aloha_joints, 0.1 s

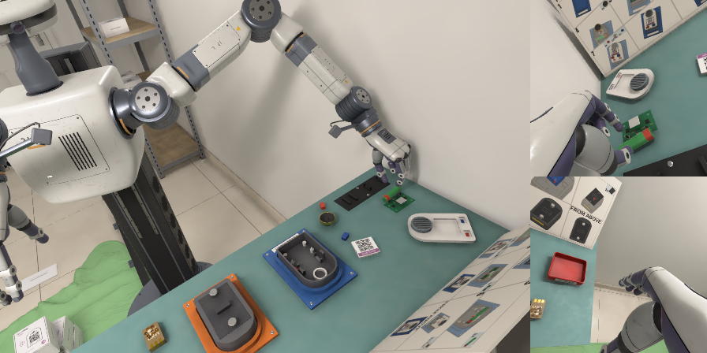R joints 111 16 -86 114 -104 96 -83, 450 36 267, 0 0 -100, 100 0 0, 96, tips 15 -12 123, 21 106 124, 4 106 125, -13 107 122, -28 104 102. L joints 42 122 -98 90 34 12 78, 214 765 50, 12 7 -99, -84 -52 -14, 12, tips 15 -27 124, 16 -65 125, 6 -43 74, -10 -40 66, -21 -39 59. Torso joints 632. Base. Camera 864 425 631, -81 2 -59, 15 97 -17
[0.730, 2.131, -1.719, 1.570, 0.595, 0.217, 1.366, 0.12, 0.015, -0.027, 0.124, 0.016, -0.065, 0.125, 0.006, -0.043, 0.074, -0.010, -0.040, 0.066, -0.021, -0.039, 0.059, 1.932, 0.275, -1.494, 1.998, -1.822, 1.680, -1.443, 1.00, 0.015, -0.012, 0.123, 0.021, 0.106, 0.124, 0.004, 0.106, 0.125, -0.013, 0.107, 0.122, -0.028, 0.104, 0.102, 0.632, 0.000, 0.000, 0.000]

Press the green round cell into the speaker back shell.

[0.774, 2.115, -1.749, 1.566, 0.600, 0.197, 1.344, 0.16, 0.015, -0.026, 0.124, 0.015, -0.067, 0.125, 0.006, -0.043, 0.075, -0.010, -0.040, 0.065, -0.021, -0.039, 0.060, 1.932, 0.275, -1.494, 1.998, -1.822, 1.680, -1.443, 1.00, 0.015, -0.012, 0.123, 0.021, 0.106, 0.124, 0.004, 0.106, 0.125, -0.013, 0.107, 0.122, -0.028, 0.104, 0.102, 0.632, 0.000, 0.000, 0.000]
